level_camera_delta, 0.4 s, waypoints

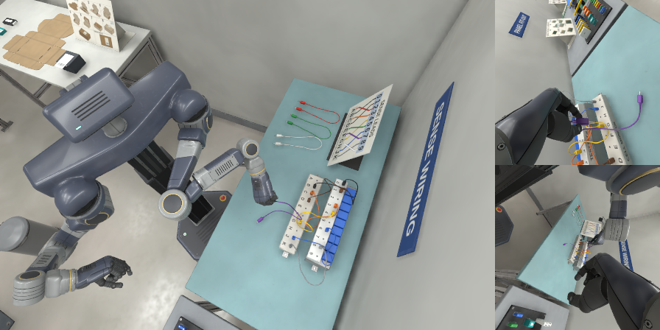R -497 874 50, 47 82 -33, 58 0 81, 14, tips 15 26 124, 15 68 125, 6 43 74, -10 40 66, -22 39 59. L -25 985 330, 47 88 -5, 14 -2 99, 0, tips 6 -37 124, 16 -56 125, 6 -45 63, -10 -43 55, -22 -42 51. Base. Camera 1222, -11 89 44, 99 12 0

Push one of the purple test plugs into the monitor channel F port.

R500500500500500500499t500500500i500500500m500500500r500500500l500500500 L557541498482516477501t505488497i501510497m500500500r500501500l500500500 B500500500
